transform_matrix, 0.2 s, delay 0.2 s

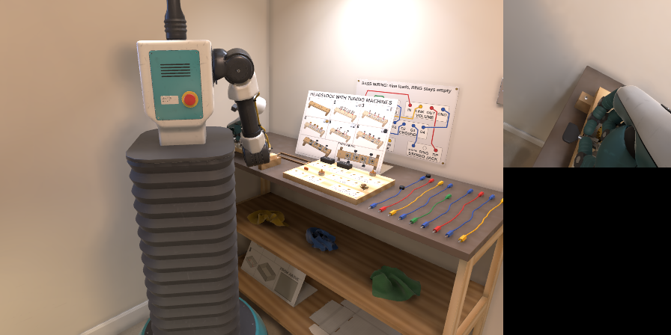R 431 -169 63, -14 19 -97, 81 58 0, 0, tips 18 36 106, 19 54 108, 6 45 62, -10 43 56, -22 42 51. Base. Camera -1119 -124 510, 93 -8 -35, -9 -100 -2
matrix: -0.565 0.813 -0.137 0.431 0.790 0.582 0.194 -0.169 0.238 0.001 -0.971 0.063; gripper: 0.000; thumb: 0.018 0.036 0.106; index: 0.019 0.054 0.108; middle: 0.006 0.045 0.062; ring: -0.010 0.043 0.056; little: -0.022 0.042 0.051
base: 0.000 0.000 0.000

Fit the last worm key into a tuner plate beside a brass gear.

matrix: -0.565 0.814 -0.138 0.431 0.790 0.581 0.194 -0.169 0.238 0.001 -0.971 0.062; gripper: 0.010; thumb: 0.017 0.029 0.106; index: 0.017 0.063 0.108; middle: 0.006 0.044 0.072; ring: -0.010 0.042 0.061; little: -0.022 0.040 0.056
